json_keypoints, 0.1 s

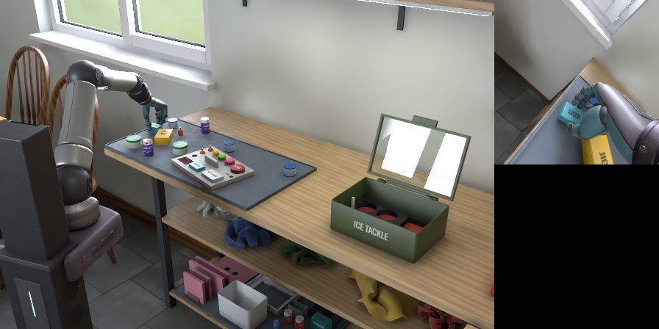R 750 141 36, 0 0 -100, 98 -20 0, 38, tips 15 21 124, 23 74 126, 6 74 125, -10 40 66, -21 39 59. Base. Camera -1032 -972 879, 83 34 -44, 37 -93 -2
{"arm": {"points": [750.2, 140.9, 156.1, 721.8, 146.2, 36.1, 778.5, 134.9, 36.1], "thumb": [14.9, 21.1, 124.5], "index": [23.3, 73.9, 125.6], "middle": [6.2, 73.9, 125.1], "ring": [-9.6, 40.4, 65.9], "little": [-20.9, 39.3, 59.2]}, "base": [0.0, 0.0, 0.000]}

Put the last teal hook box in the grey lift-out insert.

{"arm": {"points": [749.6, 140.6, 152.1, 725.2, 145.1, 32.1, 773.9, 135.3, 32.1], "thumb": [14.9, 25.1, 124.5], "index": [23.3, 68.7, 125.6], "middle": [6.2, 69.7, 125.1], "ring": [-9.7, 39.9, 66.4], "little": [-21.3, 39.4, 59.0]}}
